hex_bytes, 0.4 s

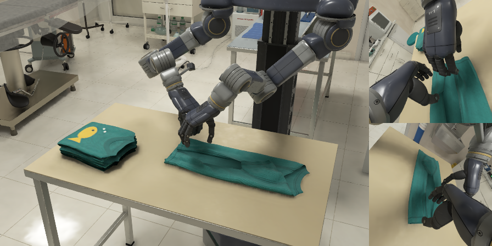R 9 644 1188, -2 100 2, 68 2 -73, 53, tips 15 13 124, 21 81 125, 4 81 125, -13 81 122, -27 83 109. L 36 635 1087, 3 100 1, 100 -3 -2, 53, tips 15 -13 125, 21 -81 125, 4 -81 125, -12 -81 122, -28 -83 110. Base. Camera 729, -1 47 88, 100 1 0

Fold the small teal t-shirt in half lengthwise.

8677CB8447B97DC51C7BF8008198007FF7F08008017ED8018017F28008007F480087262685083A7D7AE079F8027E2800800800800800800800800800800800800800800800800
